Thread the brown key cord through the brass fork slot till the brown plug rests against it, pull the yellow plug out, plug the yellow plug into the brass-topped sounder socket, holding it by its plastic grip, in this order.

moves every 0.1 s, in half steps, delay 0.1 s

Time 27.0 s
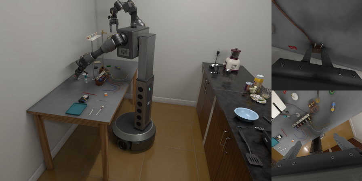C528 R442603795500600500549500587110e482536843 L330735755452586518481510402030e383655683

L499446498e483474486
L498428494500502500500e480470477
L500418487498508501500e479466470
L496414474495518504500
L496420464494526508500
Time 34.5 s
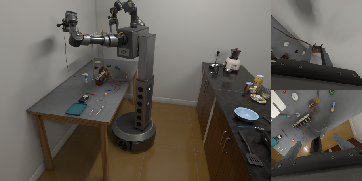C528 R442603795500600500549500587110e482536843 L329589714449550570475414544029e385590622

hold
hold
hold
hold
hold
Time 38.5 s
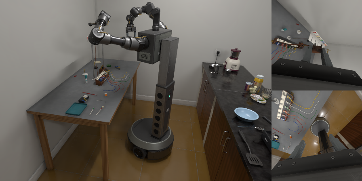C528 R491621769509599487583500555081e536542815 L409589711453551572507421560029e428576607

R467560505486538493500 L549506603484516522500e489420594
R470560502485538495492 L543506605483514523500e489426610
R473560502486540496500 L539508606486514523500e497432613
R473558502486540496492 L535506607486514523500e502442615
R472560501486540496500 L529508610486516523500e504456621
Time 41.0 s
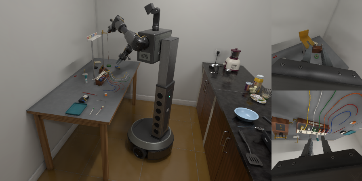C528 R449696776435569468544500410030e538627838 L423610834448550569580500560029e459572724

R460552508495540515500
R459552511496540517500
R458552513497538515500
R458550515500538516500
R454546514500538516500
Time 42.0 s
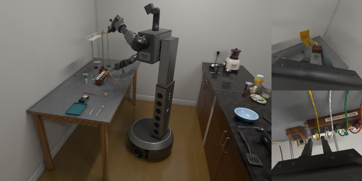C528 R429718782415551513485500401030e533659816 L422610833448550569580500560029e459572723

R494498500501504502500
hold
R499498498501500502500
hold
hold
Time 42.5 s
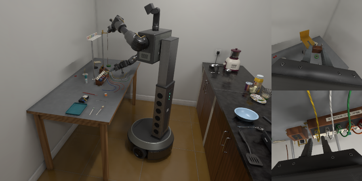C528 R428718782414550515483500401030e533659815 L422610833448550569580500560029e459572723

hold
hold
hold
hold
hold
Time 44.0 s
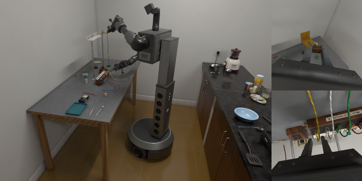C528 R428718782414550515483500401030e533659815 L420610834448550569580500560029e459573724

L473498502
L477498504
L477498504
L479500503
L479502503
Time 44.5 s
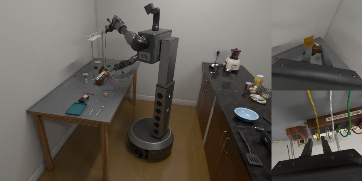C528 R428718782414550515483500401030e533659815 L413609835448550569580500560029e460575725

L481502503
L487502503501500502500
L493504501
L496506498
hold
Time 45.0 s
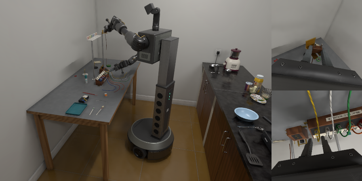C528 R428718782414550515483500401030e533659815 L411610835448550569580500560029e460577726

hold
hold
hold
hold
hold
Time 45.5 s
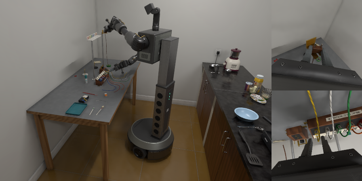C528 R428718782414550515483500401030e533659815 L411611835448550569580500560029e460577726

hold
hold
hold
hold
hold
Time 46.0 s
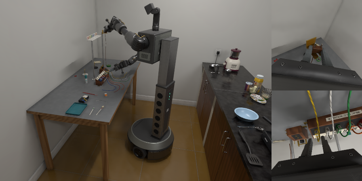C528 R428718782414550515483500401030e533659815 L411611835448550569580500560029e460577726

L500502500500500500510
hold
hold
hold
L502498499
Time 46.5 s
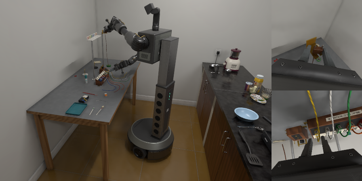C528 R428718782414550514483500401030e533659815 L410611835448550569580500560039e460577726

R494504500 L503494495
R484510500 L506488489
R474516501 L513482481
R470518499499502498500 L517478474
R473516499 L527468464e477450461
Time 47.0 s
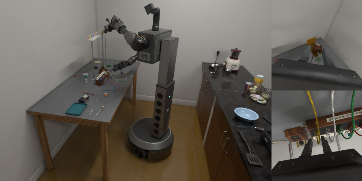C528 R424721783415550515483500401030e530660812 L413608832448550569580500560039e456573722

R477514501 L536460453
R480512504 L541450446
R480512504 L541452446
R483510502 L533462456
R487508500 L524474469
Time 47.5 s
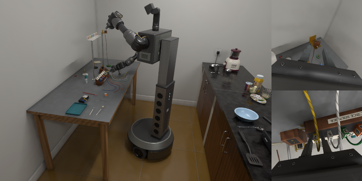C528 R418724783415550515483500402030e526661807 L422597820448549570580500560039e451559710

L511488485
L505496496
hold
R498500501500500500470
hold
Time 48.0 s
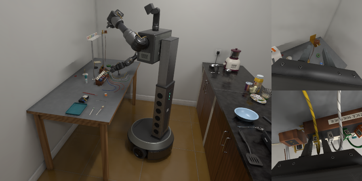C528 R418725784415550515483500402030e526661806 L423596818448550569580500560039e451557709

R500498500
hold
hold
R500500500
hold
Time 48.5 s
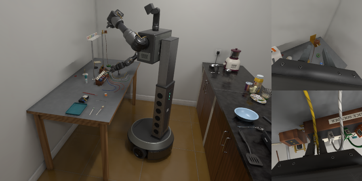C528 R418725784415550515482500402012e526661807 L423596818448550569580500560039e451557709

hold
hold
hold
hold
hold
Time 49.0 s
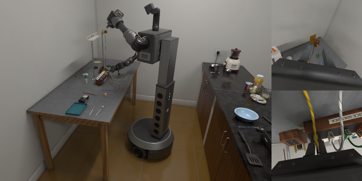C528 R418725784415550515482500402012e526661806 L423596818448550569580500560039e451557709

hold
hold
hold
hold
hold
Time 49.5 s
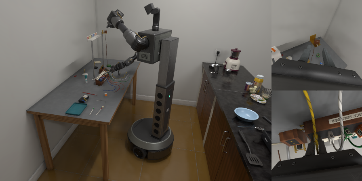C528 R418725784415550515482500402012e526661806 L423596818448550569580500560039e451557709

hold
hold
hold
hold
hold
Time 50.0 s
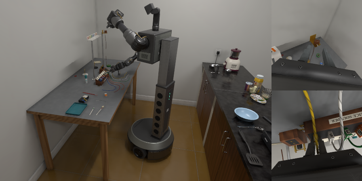C528 R418725784415550515482500402012e526661806 L423596818448550569580500560039e451557709

R502496496
R505492496
R507486496
R512478495
R515474495
R515474495
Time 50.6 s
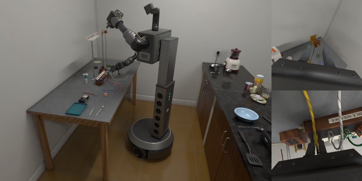C528 R419723784415551515482500402012e527660809 L423596818448550569580500560039e451557709

R510482496
R504490499
R501496502
R500498503
hold
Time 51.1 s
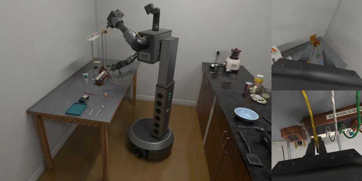C528 R420720783415550515483500402012e528659811 L423596818448550569580500560039e451557709

hold
hold
R505488506
R510476515
R510470533
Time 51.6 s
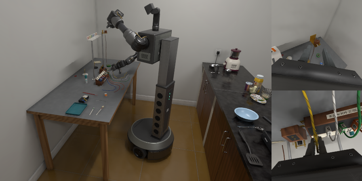C528 R421718784415550515482500402012e529658813 L423596818448550569580500560039e451557709

R506474550
R500482564
R492492567
R488500569
R485506566
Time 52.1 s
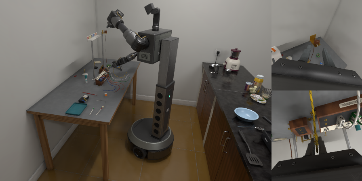C528 R421714798415550515483500402012e532654820 L423596818448550569580500560039e451557709

R481512564
R480518560
R481520543
R486520523
R492514509
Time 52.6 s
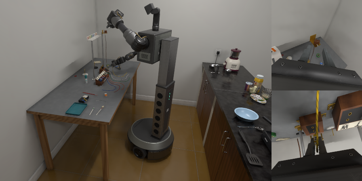C528 R417717812415550515483500401012e530653819 L423596818448550569580500560039e451557709

hold
hold
hold
R500502500
R497506500
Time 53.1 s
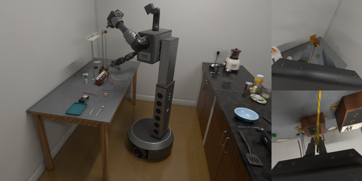C528 R416719813415550515483500402012e530654818 L423596818448550569580500560039e451557709

R494508500
R493510501
R494510500
R496510501
R494510500
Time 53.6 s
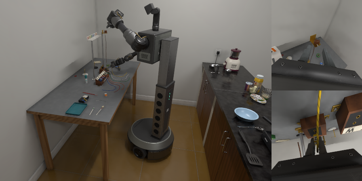C528 R415721813415550515483500402012e528655816 L423596818448550569580500560039e451557709

R494510500
R494510500
R494512500
R492514499
R492514499
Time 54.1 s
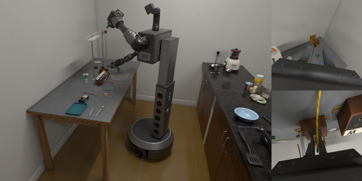C528 R414723813415550515482500402012e527656813 L424596818448550569580500560039e451557709

R492514499
R492516499
R490518501
R487522500
R487522500
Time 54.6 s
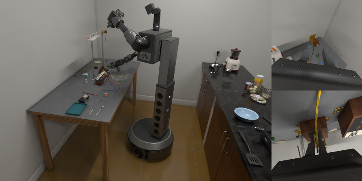C528 R413725813414549515482500402012e525657810 L424595818448550569580500560039e451557709

R496504501500500500500
R497504500500500500500
hold
hold
hold
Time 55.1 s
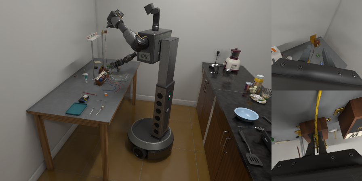C528 R413725813415550515482500402012e525657811 L423596818448550569580500560039e451557709

hold
R497502497499500498500
R499500498
hold
hold
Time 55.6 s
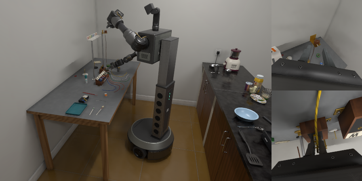C528 R413725813415550515482500402012e526657811 L423596818448550569580500560039e451557709

hold
hold
hold
R500500500500500500500
hold
hold
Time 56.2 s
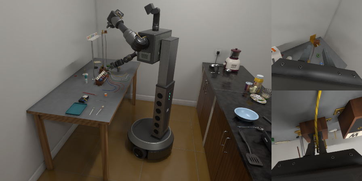C528 R413725813415550515482500402012e526657811 L423596818448550569580500560039e451557709

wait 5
R500500500500500500522
hold
hold
hold
hold
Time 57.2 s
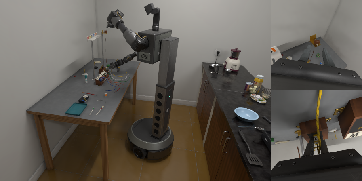C528 R413725813415550515482500402033e526657811 L423596818448550569580500560039e451557709

hold
R502498499
R509494498
R517490496
R527484495
R534478494
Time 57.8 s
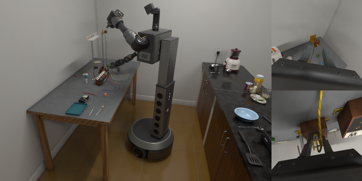C528 R415723813415550515482500402034e529656815 L423596818448550569580500560039e451557709

R543474495
R550470491
R559464489
R562462489
R553468491
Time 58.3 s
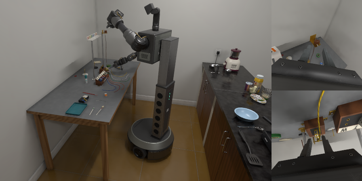C528 R427716811415550515482500402034e541653827 L423596818448550569580500560039e451557709

R537478491
R517490496
R506498498
R500500500
hold
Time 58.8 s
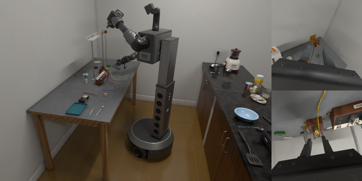C528 R434712809415550515482500402034e545652830 L423596818448550569580500560039e451557709

hold
hold
hold
hold
hold
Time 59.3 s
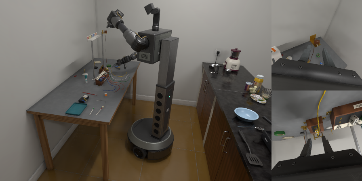C528 R434712809415550515482500402034e545652830 L423596818448550569580500560039e451557709

hold
R500500500
hold
hold
hold
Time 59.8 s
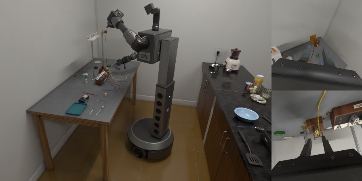C528 R434712809415550515482500402034e545652830 L423596818448550569580500560039e451557709

done
